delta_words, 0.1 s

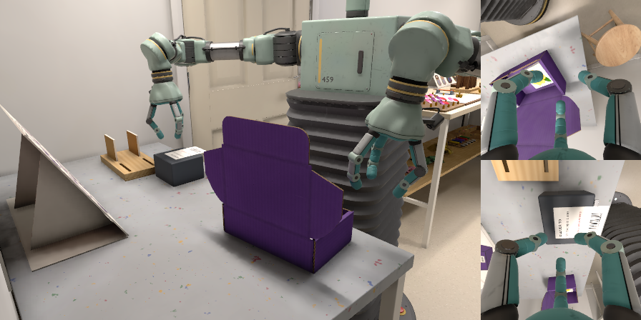R -212 266 1025, 9 99 -6, 99 -8 12, 49, tips 0 -33 147, 28 16 147, -29 16 147. L 235 252 587, -18 98 6, 75 17 -64, 64, tips 0 40 147, 35 -20 147, -35 -20 147. Base. Camera 416, -1 33 94, 100 3 0

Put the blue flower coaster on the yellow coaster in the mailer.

R left 44 up 5 away 50 tipaway 1 ccw 6 tipleft 1 open 1t500499500i500501500m500500500 L right 0 close 1t500500500i500500500m499500500 B500500500
